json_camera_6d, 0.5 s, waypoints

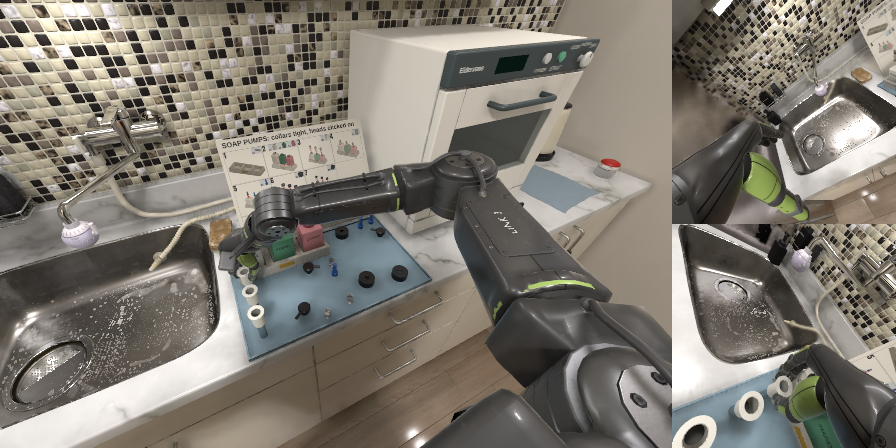R -197 108 582, 0 76 65, -90 -28 33, 16, tips 16 32 124, 24 64 125, 6 63 125, -10 40 63, -21 39 57. L -532 90 104, 0 75 66, 47 58 -67, 96, tips 15 12 123, 21 -106 124, 4 -106 125, -13 -107 122, -28 -104 102. Base. Head -28 41. Camera 1405, 0 -75 -66
{"right": {"position": [-0.197, 0.108, 0.582], "rotation": [-0.431, 0.591, -0.682, -0.902, -0.281, 0.327], "gripper": 0.016, "thumb": [0.016, 0.032, 0.124], "index": [0.024, 0.064, 0.125], "middle": [0.006, 0.063, 0.125], "ring": [-0.010, 0.040, 0.063], "little": [-0.021, 0.039, 0.057]}, "left": {"position": [-0.532, 0.090, 0.104], "rotation": [0.883, -0.309, 0.354, 0.470, 0.580, -0.665], "gripper": 0.096, "thumb": [0.015, 0.012, 0.123], "index": [0.021, -0.106, 0.124], "middle": [0.004, -0.106, 0.125], "ring": [-0.013, -0.107, 0.122], "little": [-0.028, -0.104, 0.102]}, "base": [0.000, 0.000, 0.000], "head": [-0.489, 0.717]}

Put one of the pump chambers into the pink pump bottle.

{"right": {"position": [-0.195, 0.071, 0.554], "rotation": [-0.432, 0.591, -0.682, -0.902, -0.280, 0.328], "gripper": 0.001, "thumb": [0.015, 0.039, 0.123], "index": [0.023, 0.059, 0.124], "middle": [0.006, 0.057, 0.124], "ring": [-0.010, 0.040, 0.058], "little": [-0.021, 0.040, 0.053]}, "left": {"position": [-0.532, 0.090, 0.104], "rotation": [0.883, -0.309, 0.354, 0.470, 0.580, -0.666], "gripper": 0.096, "thumb": [0.015, 0.012, 0.123], "index": [0.021, -0.106, 0.124], "middle": [0.004, -0.106, 0.125], "ring": [-0.013, -0.107, 0.122], "little": [-0.028, -0.104, 0.102]}, "base": [0.000, 0.000, 0.000], "head": [-0.489, 0.717]}
